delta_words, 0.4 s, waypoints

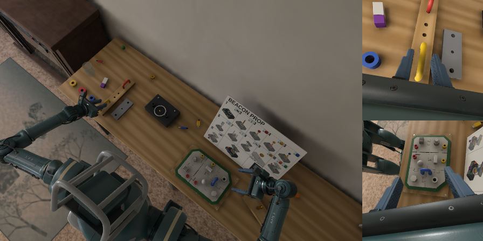R 227 1089 190, -65 71 27, 38 -1 92, 76. L -446 1260 638, 48 64 59, 78 -1 -63, 32. Base. Camera 1324, -1 92 39, 100 1 0

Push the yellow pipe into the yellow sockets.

R right 0 tipaway 0 L right 5 down 15 away 6 close 4 B500500500
